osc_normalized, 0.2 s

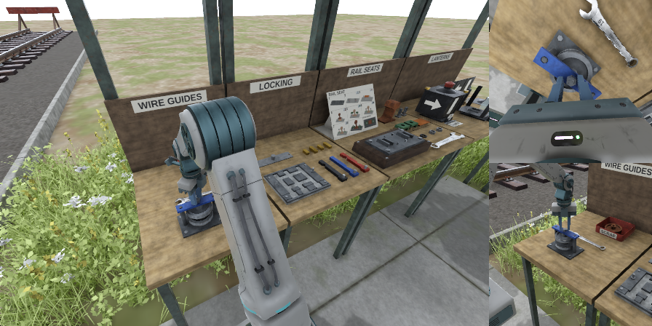R 571 3 927, 1 0 -100, 68 -74 1, 27. Base. Camera 0 109 1503, 70 -38 -60, -48 -88 0

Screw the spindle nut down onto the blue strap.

[0.001, -0.003, -0.001, -0.015, 0.003, 0.674, 0.51, 0.000, 0.000, 0.000]
